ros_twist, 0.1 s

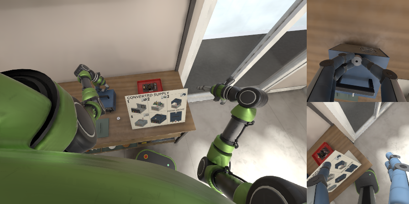R 522 -162 1239, 42 6 -91, -18 -97 -15, 126, tips 0 -75 146, 12 74 147, -12 74 147. L 475 586 969, -4 8 -100, 44 -89 -8, 13, tips 0 15 144, 12 -16 146, -12 -14 146. Base. Camera 93 21 1824, 43 15 -89, 33 -94 0

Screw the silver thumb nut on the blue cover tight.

right_twist: {linear: {x: 0.000, y: 0.000, z: 0.000}, angular: {x: 0.00, y: 0.00, z: 0.00}}
right_gripper: {position: 0.126}
right_thumb: {thumb_x: 0.000, thumb_y: 0.000, thumb_z: 0.000}
right_index: {index_x: 0.000, index_y: 0.000, index_z: 0.000}
right_middle: {middle_x: 0.000, middle_y: 0.000, middle_z: 0.000}
left_twist: {linear: {x: -0.002, y: 0.003, z: -0.001}, angular: {x: -0.01, y: 0.02, z: -2.23}}
left_gripper: {position: 0.000}
left_thumb: {thumb_x: 0.000, thumb_y: 0.000, thumb_z: 0.000}
left_index: {index_x: 0.000, index_y: 0.000, index_z: 0.000}
left_middle: {middle_x: 0.000, middle_y: 0.000, middle_z: 0.000}
cmd_vel: {linear: {x: 0.000, y: 0.000}, angular: {z: 0.00}}
